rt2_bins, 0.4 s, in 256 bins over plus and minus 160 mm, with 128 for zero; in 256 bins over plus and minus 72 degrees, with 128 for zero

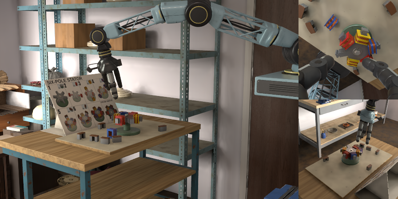R 774 463 1068, -16 -16 -97, 68 -74 1, 51, tips 0 -38 175, 30 124 157, 0 36 178, -30 122 159. Camera -572 1931 1385, 60 -78 -17, -79 -61 0

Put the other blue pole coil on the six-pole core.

0 112 164 67 131 121 189 170 128 128 128 128 128 128 128 128 128 128 129 127
